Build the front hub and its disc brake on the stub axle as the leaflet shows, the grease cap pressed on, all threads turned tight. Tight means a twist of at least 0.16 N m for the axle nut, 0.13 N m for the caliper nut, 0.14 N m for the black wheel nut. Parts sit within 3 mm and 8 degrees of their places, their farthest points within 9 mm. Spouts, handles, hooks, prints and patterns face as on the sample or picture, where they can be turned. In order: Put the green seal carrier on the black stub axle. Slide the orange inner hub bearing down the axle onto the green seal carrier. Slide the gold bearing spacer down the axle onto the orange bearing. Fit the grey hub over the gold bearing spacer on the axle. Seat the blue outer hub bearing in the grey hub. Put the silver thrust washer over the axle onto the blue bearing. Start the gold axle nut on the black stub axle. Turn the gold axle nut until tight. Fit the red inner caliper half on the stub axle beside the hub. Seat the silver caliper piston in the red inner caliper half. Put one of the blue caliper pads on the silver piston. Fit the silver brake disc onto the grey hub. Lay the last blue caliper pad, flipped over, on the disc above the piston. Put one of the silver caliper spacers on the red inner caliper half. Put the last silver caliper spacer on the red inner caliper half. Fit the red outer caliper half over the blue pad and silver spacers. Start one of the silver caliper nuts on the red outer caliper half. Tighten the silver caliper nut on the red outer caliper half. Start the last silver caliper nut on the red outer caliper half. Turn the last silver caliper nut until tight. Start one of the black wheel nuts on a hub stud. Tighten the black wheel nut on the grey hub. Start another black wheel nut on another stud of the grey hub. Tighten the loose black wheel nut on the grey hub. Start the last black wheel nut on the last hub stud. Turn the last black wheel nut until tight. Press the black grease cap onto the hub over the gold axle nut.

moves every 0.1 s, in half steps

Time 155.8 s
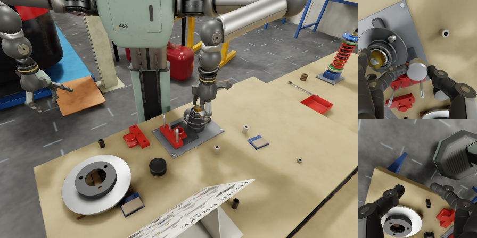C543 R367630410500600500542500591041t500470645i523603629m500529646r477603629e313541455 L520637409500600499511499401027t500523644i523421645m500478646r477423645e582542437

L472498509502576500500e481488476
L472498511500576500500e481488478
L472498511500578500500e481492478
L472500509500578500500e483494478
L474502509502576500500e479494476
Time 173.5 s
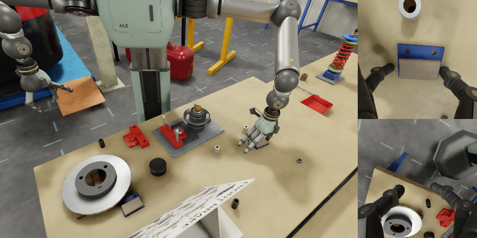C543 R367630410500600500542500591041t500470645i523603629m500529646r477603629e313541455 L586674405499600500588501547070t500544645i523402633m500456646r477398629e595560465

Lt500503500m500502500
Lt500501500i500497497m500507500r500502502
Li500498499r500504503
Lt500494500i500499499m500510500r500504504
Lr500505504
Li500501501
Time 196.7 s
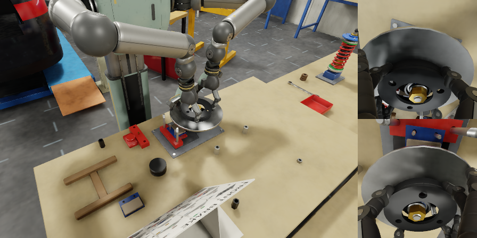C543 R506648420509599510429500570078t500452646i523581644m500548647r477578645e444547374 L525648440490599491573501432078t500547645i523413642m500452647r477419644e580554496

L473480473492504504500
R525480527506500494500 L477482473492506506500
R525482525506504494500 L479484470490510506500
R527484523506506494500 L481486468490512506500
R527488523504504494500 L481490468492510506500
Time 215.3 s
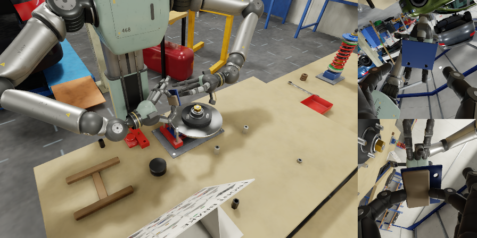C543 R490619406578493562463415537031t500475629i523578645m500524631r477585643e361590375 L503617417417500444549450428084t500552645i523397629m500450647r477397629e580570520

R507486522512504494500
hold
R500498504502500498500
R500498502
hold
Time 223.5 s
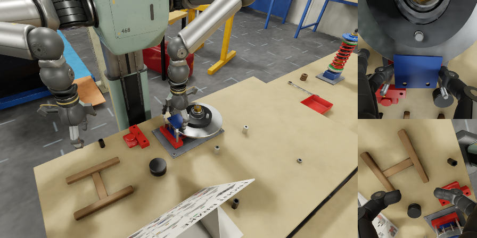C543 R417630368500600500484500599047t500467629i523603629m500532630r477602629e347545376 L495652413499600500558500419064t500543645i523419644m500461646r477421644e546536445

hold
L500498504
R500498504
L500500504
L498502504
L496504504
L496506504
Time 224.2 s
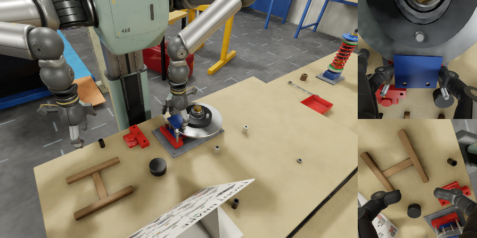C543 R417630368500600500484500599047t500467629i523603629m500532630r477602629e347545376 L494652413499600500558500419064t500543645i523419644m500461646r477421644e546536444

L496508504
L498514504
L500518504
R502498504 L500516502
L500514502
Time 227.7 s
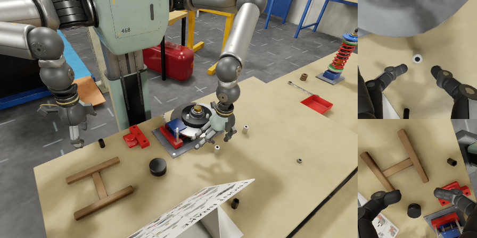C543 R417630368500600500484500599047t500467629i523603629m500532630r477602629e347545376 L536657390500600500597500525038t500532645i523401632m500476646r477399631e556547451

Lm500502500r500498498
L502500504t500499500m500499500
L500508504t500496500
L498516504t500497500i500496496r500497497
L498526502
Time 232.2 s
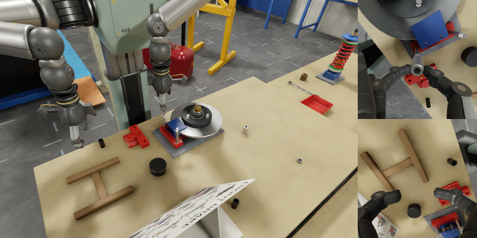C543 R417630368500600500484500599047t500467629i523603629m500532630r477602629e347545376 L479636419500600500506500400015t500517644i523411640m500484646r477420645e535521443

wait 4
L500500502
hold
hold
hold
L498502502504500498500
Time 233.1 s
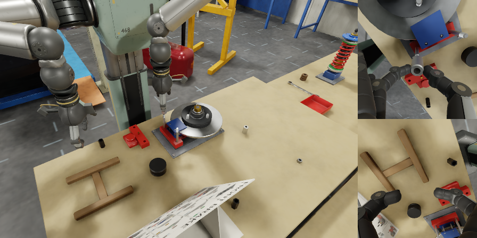C543 R417630368500600500484500599047t500467629i523603629m500532630r477602629e347545376 L479636419500600500506500400015t500517644i523411640m500484646r477420645e535522443

L496504502506500498500
L496508502
L500512502
L502514504500500500500
L500512504
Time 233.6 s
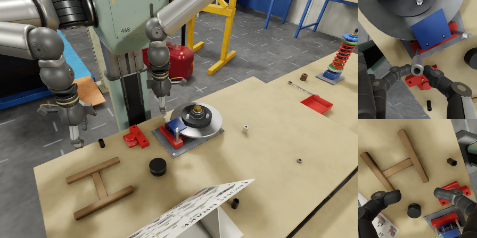C543 R417630368500600500484500599047t500467629i523603629m500532630r477602629e347545376 L479639419501600503506503400015t500517644i523411640m500484646r477420645e533524441

hold
L500500502
hold
hold
L500512502
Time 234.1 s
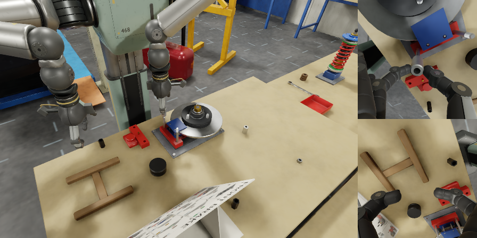C543 R417630368500600500484500599047t500467629i523603629m500532630r477602629e347545376 L479640419501600503506503400015t500517644i523411640m500484646r477420645e533524440

L500528502
L500542504
L500552504
L498556502
L498554504
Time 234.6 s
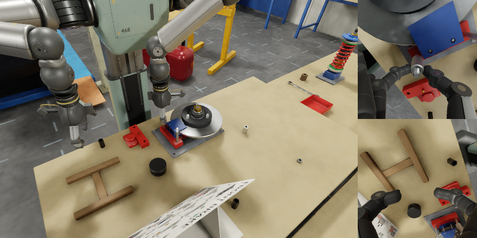C543 R417630368500600500484500599047t500467629i523603629m500532630r477602629e347545376 L478652419501600503506503400015t500517644i523411640m500484646r477420645e532533436

L498538504
L498522502
L500510504
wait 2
Lt500494498m500509497
L500498502t500499500m500501500
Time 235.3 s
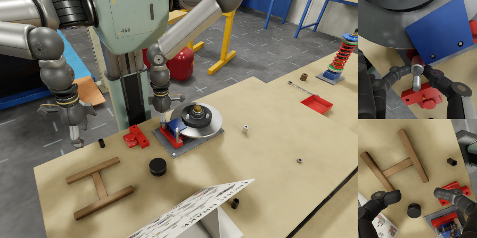C543 R417630368500600500484500599047t500467629i523603629m500532630r477602629e347545376 L478658419501600503506503400015t500517644i523411640m500484646r477420645e531538435

Lt500501500m500499500
hold
Lt500501500m500500499
L500496502t500501500m500499500
L500486502t500505500m500495500r500499499
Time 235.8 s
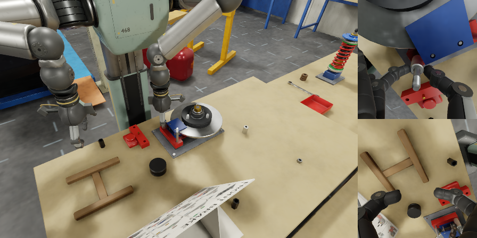C543 R417630368500600500484500599047t500467629i523603629m500532630r477602629e347545376 L478658419501600503506503400020t500519644i523411640m500482646r477420645e531538435

L504474504t500506500i500493495m500495500r500488493
L514452504500498500500i500491493r500486492e514458518
L530436505500494500500t500502500i500494495m500499500r500485491
L558438505500486500500t500503500i500496497m500497500r500489492
L588450506500480500500i500495496
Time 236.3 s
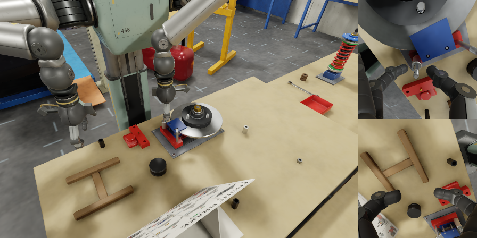C543 R417630368500600500484500599047t500467629i523603629m500532630r477602629e347545376 L485645419501600503511503401030t500524644i523407637m500477646r477403634e538528442

L606460505500478500500i500495496r500496497
L612470505498476500500t500502500i500496497r500496496
L610478505498476500500i500496497e564482571
L610484505500476500500i500496497e556486569
L612492505500476498500i500496496e550496565
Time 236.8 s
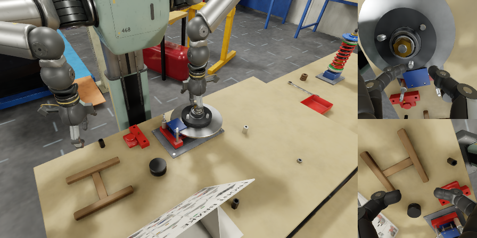C543 R418630368500600500484500599047t500467629i523603629m500532630r477602629e347545376 L515638420499600502533502405035t500527645i523401633m500475646r477398630e557522461

L612500507500474498500i500496496e556520565
L612510505498474500500e558540563
L612520505498476500500e553554559
L610528505500476498500e541550547
L604534506500478498500e531552535
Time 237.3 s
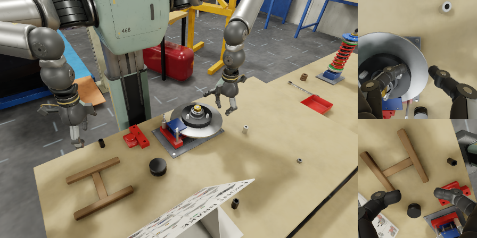C543 R418630368500600500484500599047t500467629i523603629m500532630r477602629e347545376 L546642421499600501554501416035t500527645i523398629m500475646r477398629e571532478

L602538504498478498500e527550533
L600540504498478498500
L588542504498480498500
L566542504498484500500e510544510
L538536503e508542506
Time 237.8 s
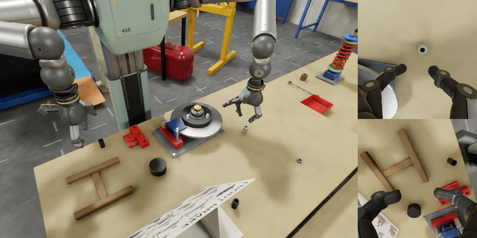C543 R418630368500600500484500599047t500467629i523603629m500532630r477602629e347545376 L570653421499600500569500427035t500527645i523398629m500475646r477398629e576543485

L516526502e502528496
L502512500500498498500
hold
hold
hold
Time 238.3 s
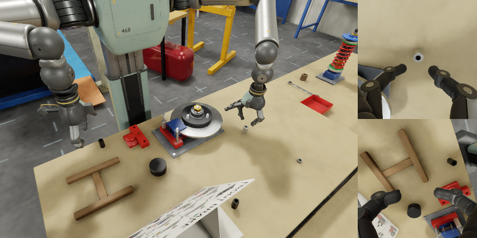C543 R417630368500600500484500599047t500467629i523603629m500532630r477602629e347545376 L573657421500600500570500429035t500527645i523398629m500475646r477398629e577547484

hold
hold
L500508502
L500518502
L502528504
L504532504498500500500
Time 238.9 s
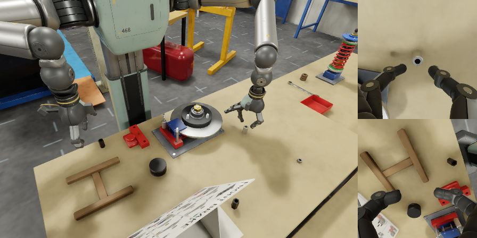C543 R417630368500600500484500599047t500467629i523603629m500532630r477602629e347545376 L573662422500600500570500429035t500527645i523397629m500475646r477398629e577549484

L502532504
L500526504
L500520502
L500514500t500499500m500501500
L498508502t500496500m500505500
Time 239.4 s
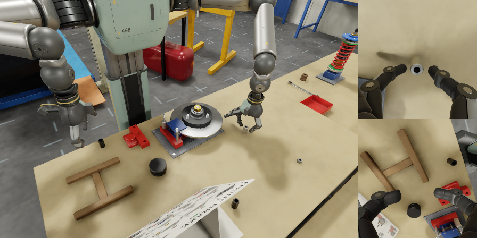C543 R417630368500600500484500599047t500467629i523603629m500532630r477602629e347545376 L573668422500600500570500429034t500527645i523397629m500475646r477398629e576553483

Lt500492500m500508500
Lt500489500m500510500
Lt500498500i500500501m500503500
Lt500494498i500503503m500509497r500503503
Lt500491497i500506505m500515494r500506505
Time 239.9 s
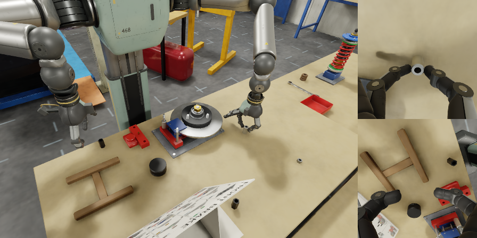C543 R417630368500600500484500599047t500467629i523603629m500532630r477602629e347545376 L573668422500600500570500429017t500519644i523399631m500484646r477399630e576553483

Lt500494498i500508507m500509497r500506505
Li500507505m500506499r500506505
L500494502i500504503r500506505
L500490502i500503502m500508498r500507505
L498486502t500494499i500505503m500509497r500507505
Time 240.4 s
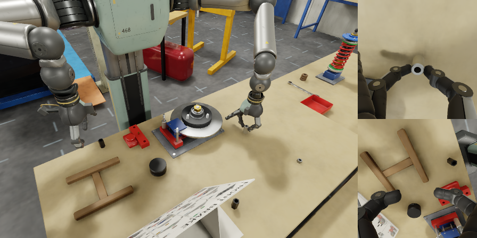C543 R417630368500600500484500599047t500467629i523603629m500532630r477602629e347545376 L574667422500600500570500429016t500519644i523409638m500484646r477409638e576553483

L498480502r500507504
L494466500t500493498i500505503m500510496r500506504
L488452498i500505503r500505503
L470440495500496500500t500493498m500511496r500504502
L450436487500492500500t500492498r500502501
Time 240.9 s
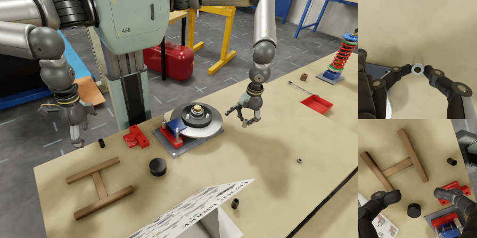C543 R418630368500600500484500599047t500467629i523603629m500532630r477602629e347545376 L569655420500600499572500430016t500518645i523416643m500485646r477417643e577548485

L425440480500490500500i500502501r500502501e485468470
L409448474502488500500r500502501
L401452472502486500500m500510496
L397456470500484500500t500494498i500501500m500507498
L399462472500484500500t500504502i500483489m500492504r500484489
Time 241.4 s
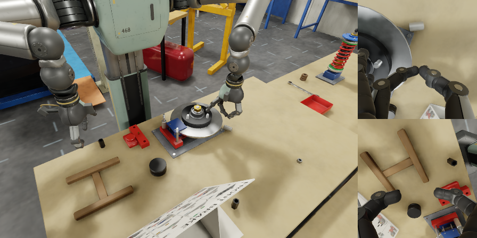C543 R417630368500600500484500599047t500467629i523603629m500532630r477602629e347545376 L543642413500600500580500440000t500511643i523418643m500496643r477418644e572541475

L436476486t500504502i500484489r500483489
L478492497i500487491r500485490
Li500491493r500490492
hold
L500498504
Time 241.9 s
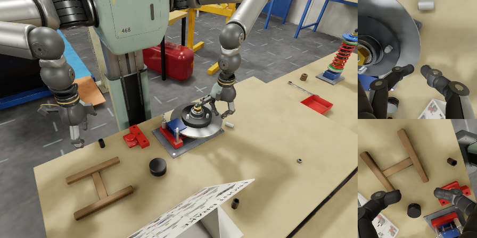C543 R418630368500600500484500599047t500467629i523603629m500532630r477602629e347545376 L538640411500600500581501442010t500514645i523398630m500487646r477400631e569540470

L498498502r500497497
hold
hold
Lr500496496
Lt500501500m500499500
Lt500511504m500489503
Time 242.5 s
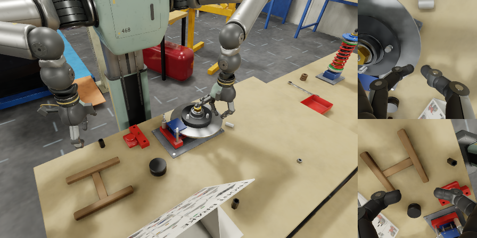C543 R417630368500600500484500599047t500467629i523603629m500532630r477602629e347545376 L537640411500600500581501442011t500515645i523397629m500486647r477400631e569540470

Lt500527506m500469506
Lt500549503m500454503
Lt500547499m500456498
Lt500536495m500467494
Lt500521494
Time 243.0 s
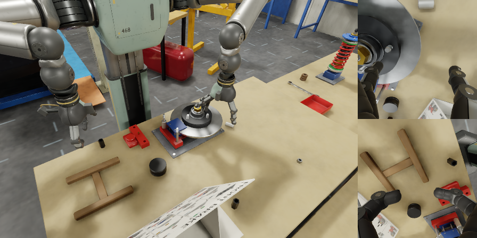C543 R417630368500600500484500599047t500467629i523603629m500532630r477602629e347545376 L537640411500600500581501442118t500567648i523397629m500431648r477400631e569540470

Lt500510496
Lt500506498
L502500504500504500500t500502499m500501500r500497498
L510508510504516506500t500497499m500505500
L518516518508532514500t500492500m500509500
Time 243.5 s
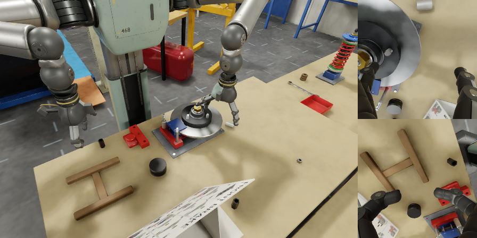C543 R417630368500600500484500599047t500467629i523603629m500532630r477602629e347545376 L539641412497600503576504435123t500571646i523397629m500431647r477398630e570540470

L527526525513552522500t500490499m500510499
L535532531513566528500t500490499m500510499
L537534533511570530500t500492500m500510500
L537534531509570530500t500493500m500510500e492508482
L535534531505570532500t500494500m500511500
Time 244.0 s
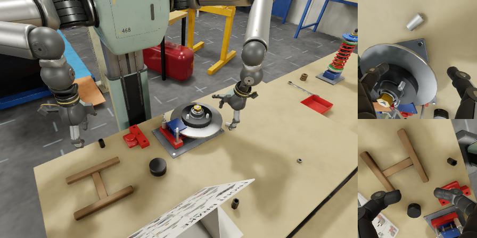C543 R418630368500600500484500599047t500467629i523603629m500532630r477602629e347545376 L548650420479596520521524405094t500559645i523397629m500447647r477397629e570544471

L537534533501570534500t500494499m500511499
L537536533497568536500t500493499m500512494
L537538533491566540500t500492500m500512490e487532476
L535544531489562542500t500491500m500511487e485544470
L531548529489554536500t500491497m500510490e481552468
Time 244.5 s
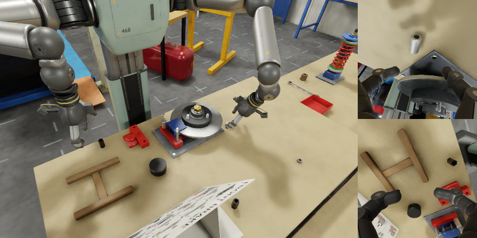C543 R417630368500600500484500599047t500467629i523603629m500532630r477602629e347545376 L557661428462587532456513411064t500549645i523397629m500466635r477397629e567551465

L518542520493536524500t500491493m500509494e479550470
L506530510496518512500t500491490m500503497
L500514504t500491488m500503499
Lt500491490m500503500
Lt500491493
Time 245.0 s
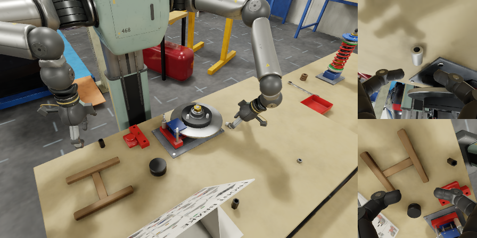C543 R417630368500600500484500599047t500467629i523603629m500532630r477602629e347545376 L559667430459584535444507417042t500533631i523397629m500474631r477397629e565558461

L500500504t500496500m500501500
Lt500502503i500501501m500505498r500502502
Lt500504501i500500499m500500499r500500501
Lt500500498m500499500
Lt500497498i500499499m500498501
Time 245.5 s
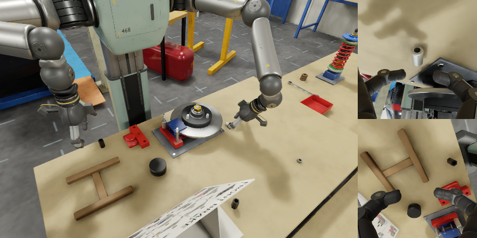C543 R417630368500600500484500599047t500467629i523603629m500532630r477602629e347545376 L559667430459584535444507417039t500532630i523400632m500475630r477398630e565558461

L498500504
Lt500497500i500497497r500499499
Lt500497499m500502499
Lt500498500i500497497m500499500r500498498
L500504504500498500500t500498500i500497498m500499500
L498512506500494500500m500499501
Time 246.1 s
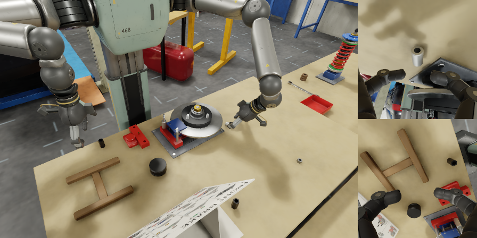C543 R417630368500600500484500599047t500467629i523603629m500532630r477602629e347545376 L559668430459584534445507417036t500528629i523400631m500475630r477399631e565558461

L498522508498492500500
L498530508498490500500
L498532510500490500500i500499499
L498528506
L498522504e492530498
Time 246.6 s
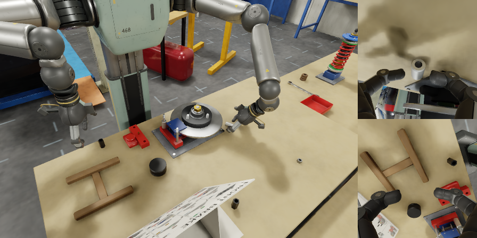C543 R417630368500600500484500599047t500467629i523603629m500532630r477602629e347545376 L559674432456584531451507413036t500528629i523398629m500474631r477399631e566564463

L498518502m500501500r500498498
L500512504500498500500t500496500m500504500
Lt500495500m500505500
Lm500505500r500498498
Lm500505500
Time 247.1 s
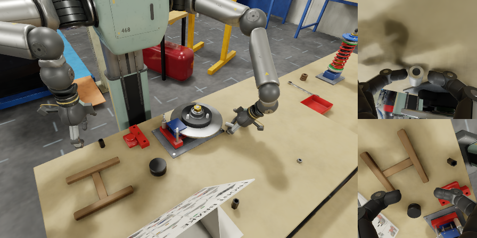C543 R417630368500600500484500599047t500467629i523603629m500532630r477602629e347545376 L559677431456585530452506413027t500524628i523397629m500479631r477400631e565567463

Lm500505500
Lt500498501m500505500
Lt500497501m500505500
Lt500496501m500505500
Lt500496500m500505499
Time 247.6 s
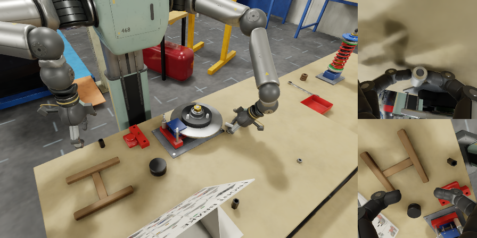C543 R417630368500600500484500599047t500467629i523603629m500532630r477602629e347545376 L559677431456585530452506413018t500521629i523397629m500485631r477400631e565567463

Lt500500499m500502499
Lt500498498i500504503m500506496r500499499
Lt500496497i500506505m500509494r500503502
L500498504t500495498i500506505m500510495r500506505
L500494504t500494498i500506505r500506505
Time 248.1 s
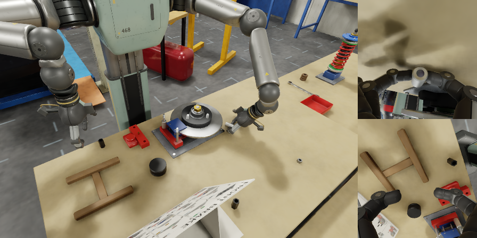C543 R417630368500600500484500599047t500467629i523603629m500532630r477602629e347545376 L559677432456585531452507413016t500520628i523399630m500487630r477405636e565567463

L498490502i500506505m500510496r500505503
L498484502t500493498i500506505r500504503
L502474500498502494500t500496499i500506505m500507497r500503502
L510460496496504486500t500497499i500507505m500506497r500505503
L524460487491506468500i500507504m500505498r500501500
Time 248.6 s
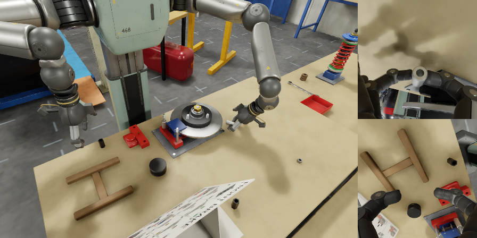C543 R417630368500600500484500599047t500467629i523603629m500532630r477602629e347545376 L560672431461587530451508413015t500520628i523407637m500487631r477411640e568562465

L537470477485510448500t500497499i500505503
L545478469480514436500i500504503r500501500
L549484463478514432500i500505503m500506497r500503502
L549488463474512433500t500496499i500504502m500507496r500505503e500488500
L549490463468510435500t500495498i500502501m500508495r500505503e502504504
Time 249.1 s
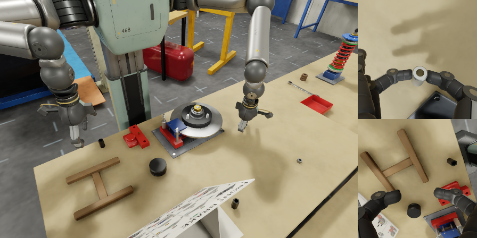C543 R417630368500600500484500599047t500467629i523603629m500532630r477602629e347545376 L573667422516598515451521416016t500520629i523416642m500487631r477415642e570552468

Re504496498 L551492467461508439500i500503501m500509495e508520512
Re504494498 L551492467455506443500t500494498i500504502m500510495r500503501e510534520
L549494467451506445500t500494497m500510494r500502501e513550526
L547496467447506449500i500504502r500502501e513558534
L543506473451506455500r500503501e509554528
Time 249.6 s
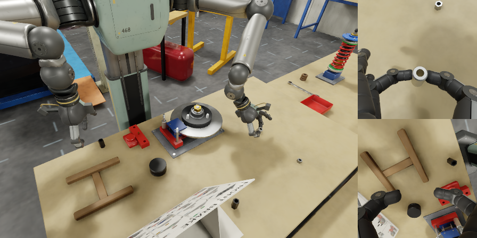C543 R417630368500600500484500599047t500467629i523603629m500532630r477602629e347544376 L587664411563574476455509411015t500520628i523420644m500487630r477419644e573561475

L538518479459504463500e500544510
L526522487473502475500e496534500
L512520498488502486500e496524500
L504514502t500495498m500509496
L500506504498500500500m500508496
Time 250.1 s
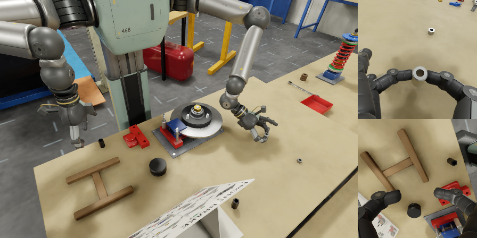C543 R418630368500600500484500599047t500467629i523603629m500532630r477602629e347544376 L594668407576553462455500411015t500520628i523422645m500487631r477422645e573569476

Lt500498499m500505498
Li500497498r500497499
Li500496498r500496498
L500504504500500502500t500497499i500495498r500496498
L502510506498500504500e500502504
